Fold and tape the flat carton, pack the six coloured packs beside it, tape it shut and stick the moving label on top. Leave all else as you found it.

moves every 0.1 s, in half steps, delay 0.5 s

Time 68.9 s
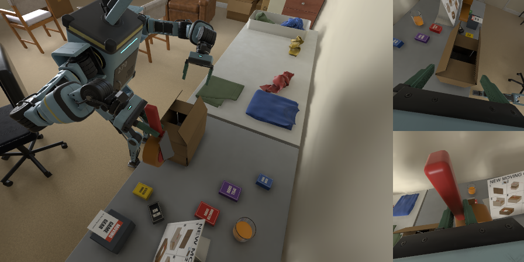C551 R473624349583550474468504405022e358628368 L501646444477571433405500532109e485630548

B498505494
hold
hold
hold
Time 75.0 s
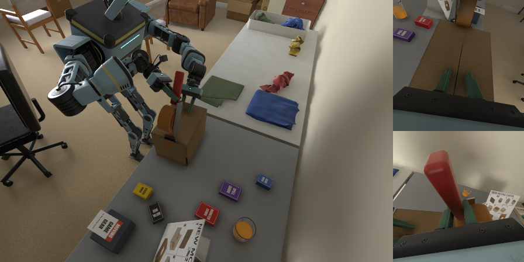C551 R486633399572541444471444422022e385625384 L491678424475569432406501535034e478645533

R525510553
R516508531504500499500e527496516
R506508510
hold
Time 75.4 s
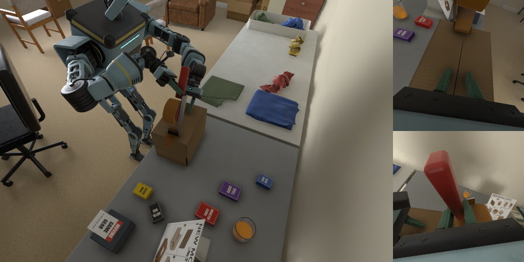C551 R490635410571539441473439426022e396623388 L491678424475570432406501535034e478645533

hold
L505500512503496500500
L506482522501492502500
L498476525493484501500e537494558
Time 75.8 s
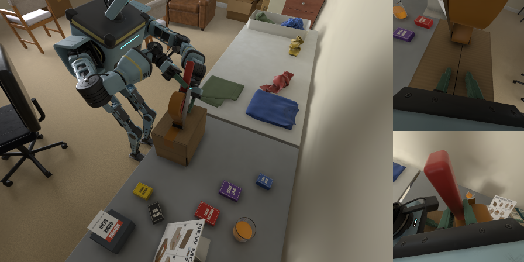C551 R494635421570538440473436428022e406622393 L491678425475569432406501535034e478645533

L484486527487474500500
L476498531484468503497
L474498531481466503500e526520570
L475498532481466503500e515536561
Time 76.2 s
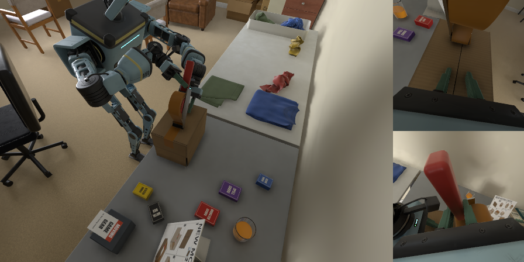C551 R493635421571538440473437427022e406622393 L491678425476570433406501534034e479645535

L473500534480464504500e506546550
L481498524479462503500e496556535
L489500515477462498500
L498500510475460495500
